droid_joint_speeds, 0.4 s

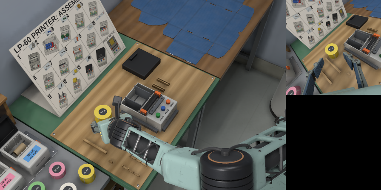R joints -75 64 -58 111 31 15 52, 571 123 80, 55 -41 -73, -60 -80 0, 78. Torso joints 399. Base. Camera 120 628 1093, 32 -52 -79, -85 -53 0

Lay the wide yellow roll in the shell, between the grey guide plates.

[-0.05, 0.13, 0.00, -0.02, 0.05, -0.04, 0.09, 0.44, 0.000, 0.000, 0.000, 0.000]
